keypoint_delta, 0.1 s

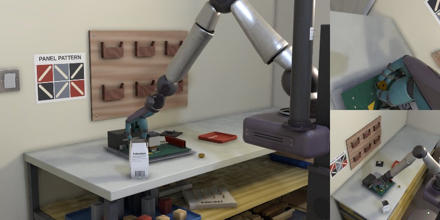R -101 383 1571, 2 100 7, -95 0 32, 16, tips 15 31 125, 24 61 126, 6 62 126, -10 40 66, -22 39 60. Base. Camera 445, 0 17 99, 100 0 0

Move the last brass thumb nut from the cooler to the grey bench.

R501495500485501506514501494t501511497i499495498m500495498r500500498l501500498 B500500500
